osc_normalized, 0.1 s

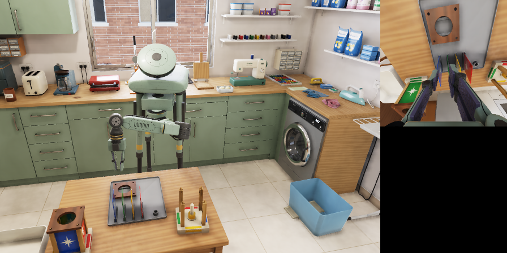R 696 -140 990, 24 3 -97, -10 100 0, 22. Base. Camera 1873 256 1803, -90 -2 -43, -3 100 2

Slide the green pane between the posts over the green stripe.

[0.000, 0.000, 0.000, 0.000, 0.000, 0.000, 0.63, 0.029, -0.046, 0.013]
